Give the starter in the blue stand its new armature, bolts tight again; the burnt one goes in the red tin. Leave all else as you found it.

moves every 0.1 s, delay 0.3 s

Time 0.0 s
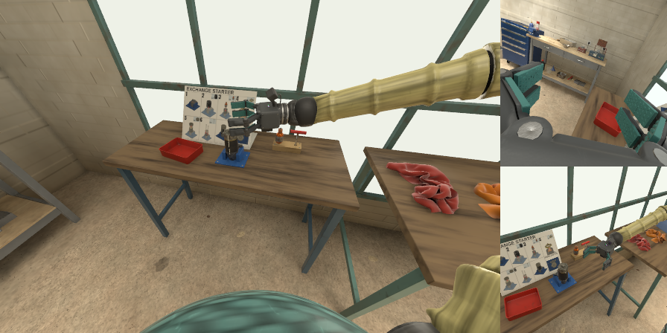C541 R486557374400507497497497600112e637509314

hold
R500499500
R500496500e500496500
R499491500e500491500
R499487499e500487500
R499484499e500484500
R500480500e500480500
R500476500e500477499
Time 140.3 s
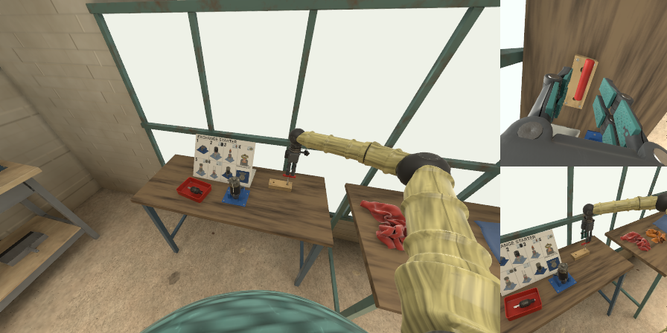C541 R562671442500600500477500403045e632589347

R500501499500500500495
R500506499
R500513499500501499500
R499521500
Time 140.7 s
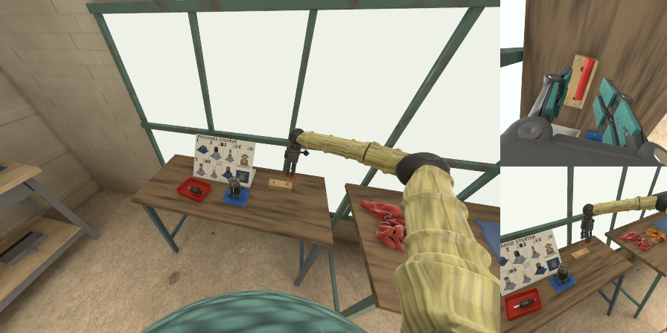C541 R562671442500600500477500403044e632589348

R499524500e497512501
R499519500e499512499
R500514500
R500507500
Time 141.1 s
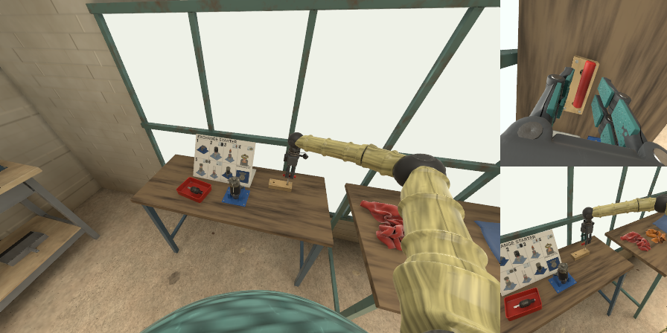C541 R562678442501600500476500403040e631590348

hold
hold
R499499499500500500460
hold
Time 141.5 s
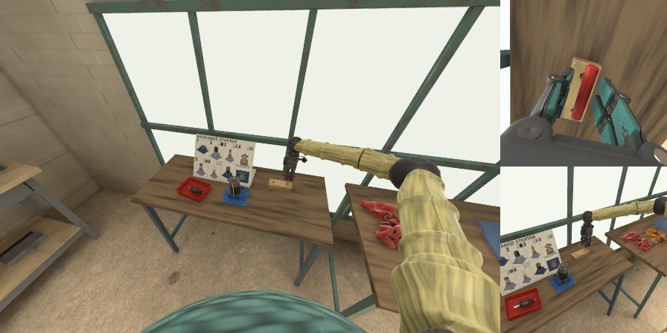C541 R562683442501600500476500403040e630594348

hold
R500499500
hold
hold
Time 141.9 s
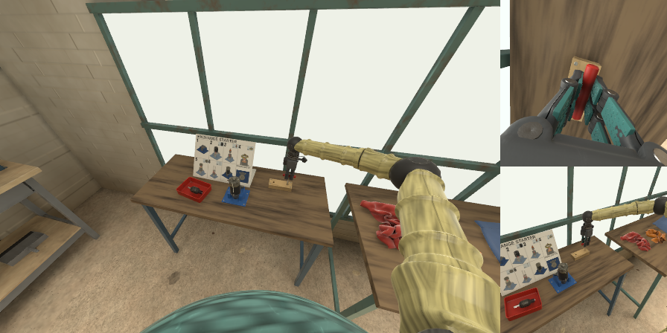C541 R562683442501600500476500403014e630594348

hold
R499490500
R499479499
R498465499500498500500e504486499
R495457498500496500500e505484497
R489452497500492500500e502481500
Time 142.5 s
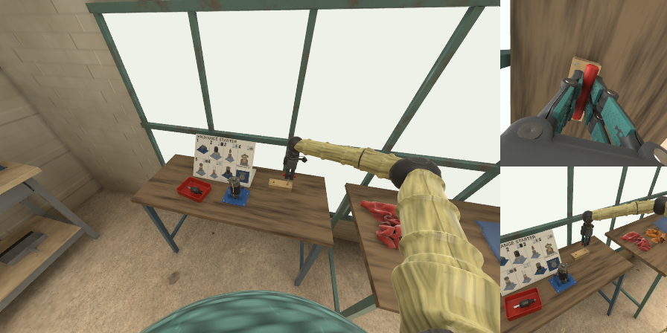C541 R562681442501600500476500403014e630593348

R485453495500488500500e499478502
R482453494499485499500e497480502
R481451495500484500500e495481504
R475459492500484500500e494485504
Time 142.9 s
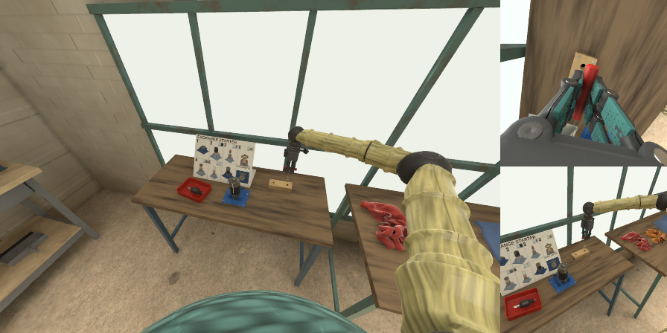C541 R560664441500600501483501402014e632585348

R470464490500483500500e490485506
R464474489499482500500e486489509
R460482487499482500500e484494510
R456489487500483500500e482493511
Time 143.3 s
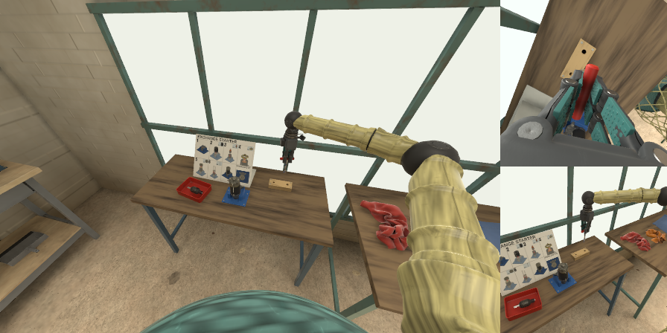C541 R551645438500600501506501400014e631578349

R454498484500483500500e477498514
R452498485500482500500e477499513
R452500485500482500500e476500513
R452501485499483500500e473501514
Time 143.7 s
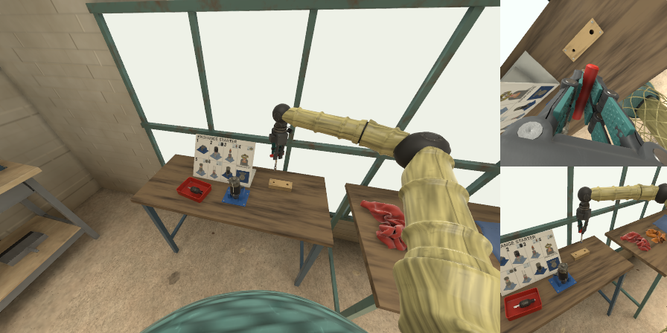C541 R534637433501600500532500405014e624574353

R452502484499483500500e473501513
R453503484500482500500e473501512
R453504485500482500500e471501512
R455505486500484500500e472504511
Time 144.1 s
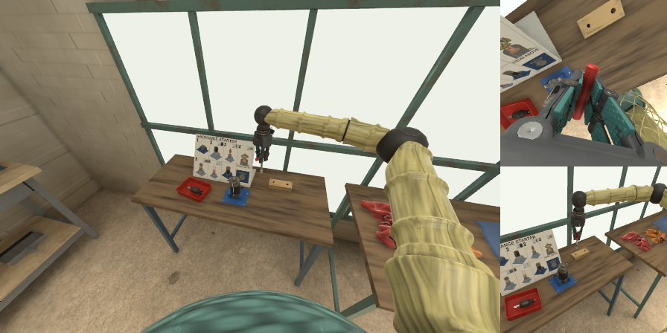C541 R514636426501600500556500417014e613573359

R460504487500486501500e473503510
R470504490500488501500e479501507
R480502493500490500500e487502504
R491500497500485500500e494503502
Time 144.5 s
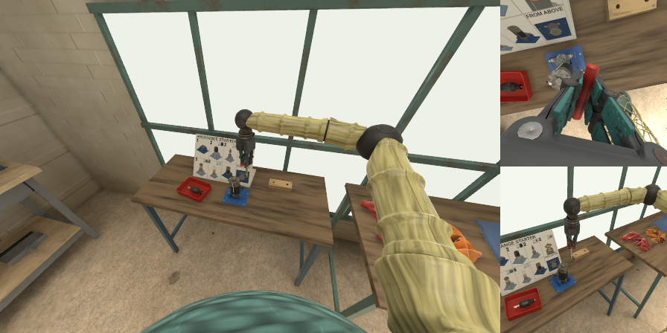C541 R494638419501600500576499435014e600574364

R497500499500477500500e497500501
R500500500500473501500
R500499500500473500500e500500500
R500499499499478500500
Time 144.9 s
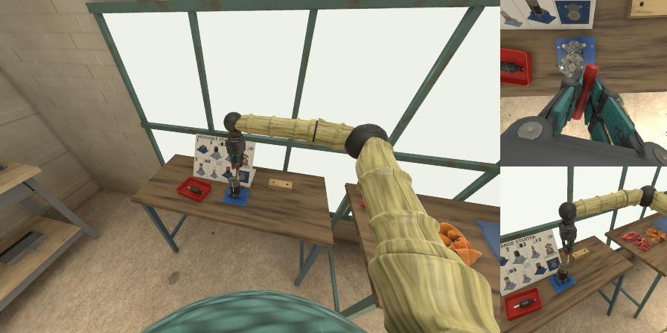C541 R484639416501600501587499451014e593575366

R499500499499485500500
R500500500500492500500
hold
R500499500
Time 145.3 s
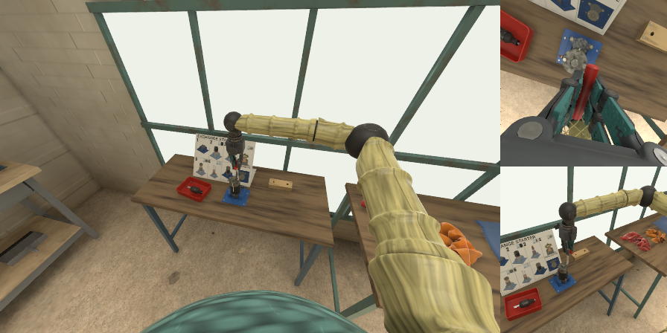C541 R484639416501600500599499487014e593574366

hold
hold
R500501503
R500502507e498506501
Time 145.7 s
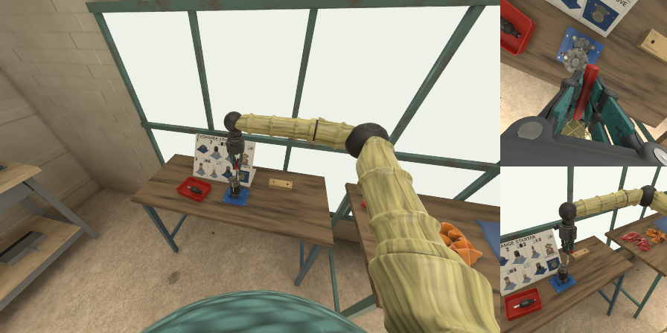C541 R484639416501600500600500494014e593574366

R500502507e498506501
R500502505e497500501
R500501502e500501500
R500501500e500501500
R500503499e500500500
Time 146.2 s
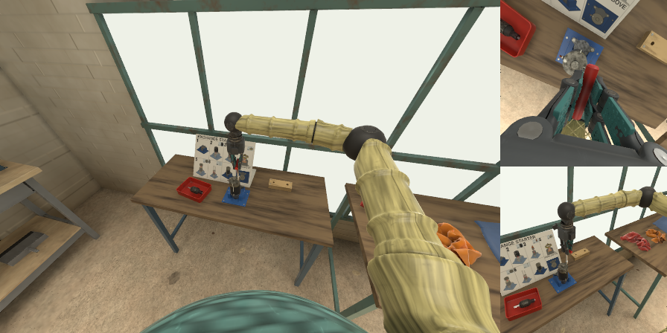C541 R484640418500600500600500494014e592576366

R499504499e500502500
R499503500
R500504500
R500503500
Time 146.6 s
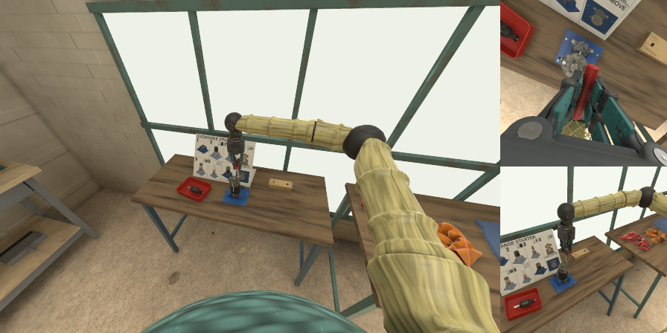C541 R484641419501600500600499494014e592576366

hold
hold
R500500500500521500500e500500500
R500500500500542500500e500499500
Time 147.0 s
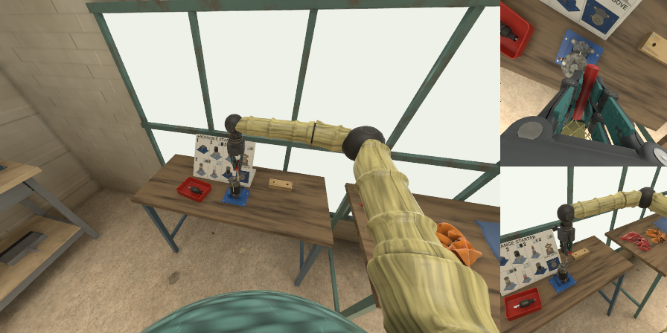C541 R484643419500600500600500494014e592577367

R500500499501550500500e500499500
R500500499501550500500e500499500
R500500500500550500500e500499500
R500500500500550500500e500498500
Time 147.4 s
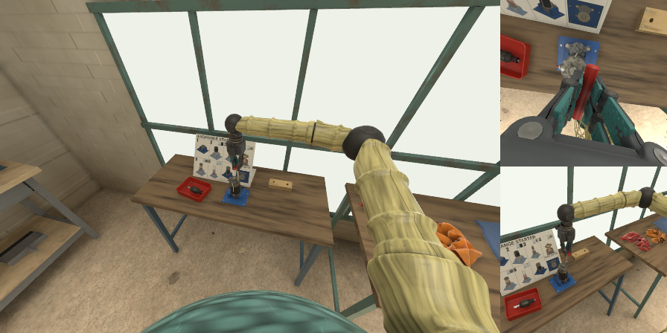C541 R484642419500600500590500455014e592577366

R499500500500550500500e500499500
R499500499501550500500
R499500500501550500500e500499500
R499500500500551500500
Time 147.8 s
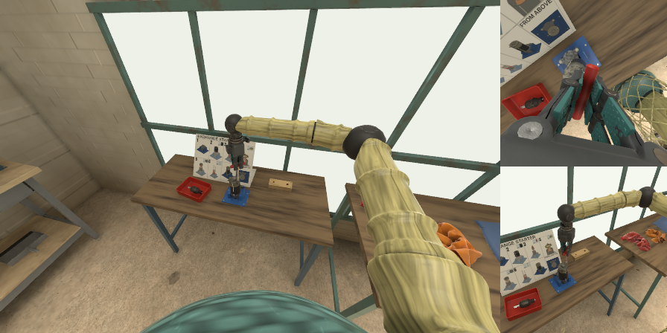C541 R484643419500600500535500406014e592576366

R499500500500550501500e500499500
R499500500501550501500e500499500
R499500500501550500500e500499500
R499500500501551500500e500499500
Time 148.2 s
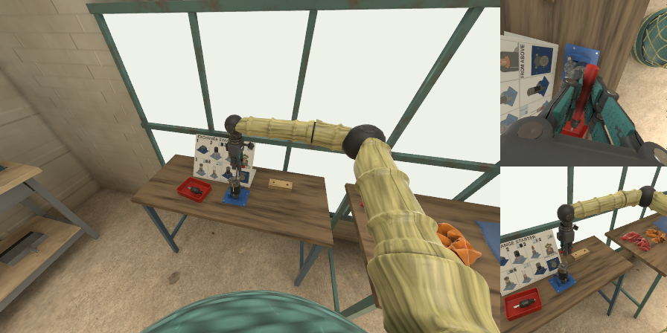C541 R484643419500600500460500408014e592575366

R499500501501551500500
R499500501501550500500e499497500
R499500501501550500500e500500500
R499500501501550500500
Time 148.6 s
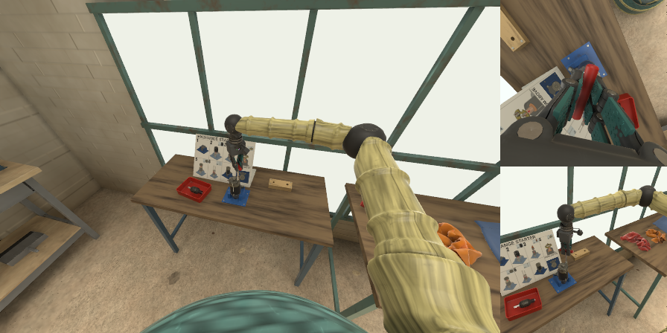C541 R484643419501600500408500461014e592574366

R499500501501551500500e502497499
R499500501501550500500
R500500501501550500500e502497499
R500500501501550500500e502498499
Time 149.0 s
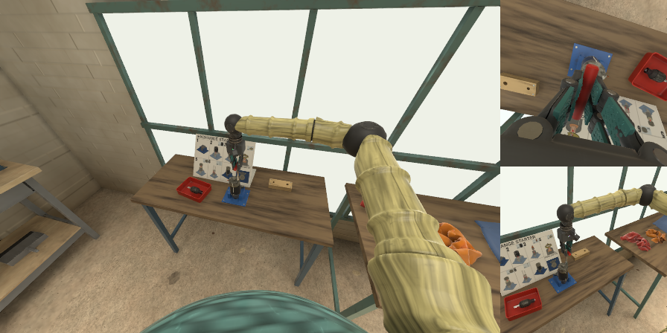C541 R484643419500600499406501535014e591573367

R500500501502550500500e500498500
R500500501501551500500
R500500500501549500500e502496499
R500497500501531500500
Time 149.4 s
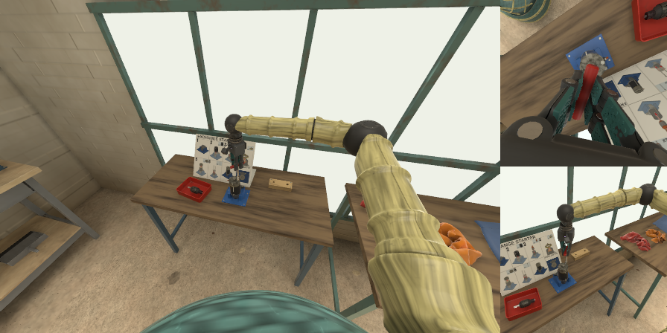C541 R484643419500600499456501590014e591572366

R500493500501507500500
R500492501501486500500e500498500
R499495500501471500500e500500500
R499498499500460500500e501504500
